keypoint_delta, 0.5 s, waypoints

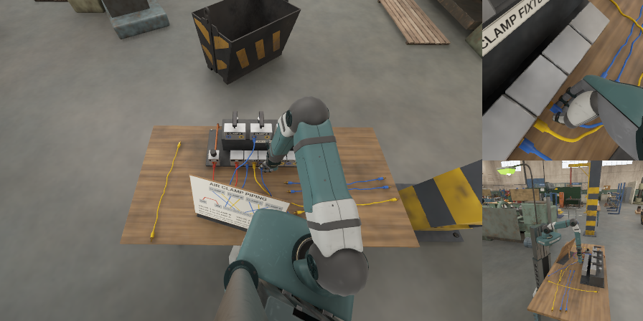R 119 932 426, -61 79 11, 79 61 -1, 8, tips 13 34 124, 21 59 126, 3 55 126. Base. Head 23 63. Camera 1811, 0 89 45, 100 0 0

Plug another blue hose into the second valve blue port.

R498498516506505501494496501t505525490i499484494m501489495 B500500500
